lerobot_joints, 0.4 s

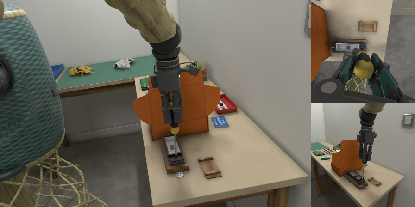R joints 135 44 42 129 -72 -61 -96, 564 -179 212, 1 1 -100, -29 -96 -1, 31. Torso joints 656. Camera 456 -809 549, 9 90 -42, 98 -15 -12
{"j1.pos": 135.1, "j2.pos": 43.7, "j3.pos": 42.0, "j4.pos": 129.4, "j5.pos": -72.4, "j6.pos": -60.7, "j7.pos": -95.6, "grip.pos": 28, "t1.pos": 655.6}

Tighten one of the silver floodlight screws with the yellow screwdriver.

{"j1.pos": 137.3, "j2.pos": 42.1, "j3.pos": 39.0, "j4.pos": 129.7, "j5.pos": -70.9, "j6.pos": -58.3, "j7.pos": -69.0, "grip.pos": 19, "t1.pos": 654.9}
